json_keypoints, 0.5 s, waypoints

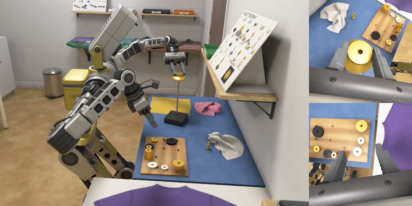R 298 -358 254, 49 10 -87, 21 -98 0, 55. L 443 124 293, 22 -73 -64, -96 -29 0, 43. Base. Camera 284 -1310 751, 2 91 -41, 100 -1 2
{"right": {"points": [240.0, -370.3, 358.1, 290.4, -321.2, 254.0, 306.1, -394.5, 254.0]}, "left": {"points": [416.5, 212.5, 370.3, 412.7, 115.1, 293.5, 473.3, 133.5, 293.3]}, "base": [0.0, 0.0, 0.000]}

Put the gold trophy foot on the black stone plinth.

{"right": {"points": [240.0, -370.6, 358.2, 290.4, -321.4, 254.0, 306.0, -394.8, 254.0]}, "left": {"points": [418.1, 217.2, 362.4, 417.5, 120.9, 285.4, 471.8, 137.5, 285.1]}}
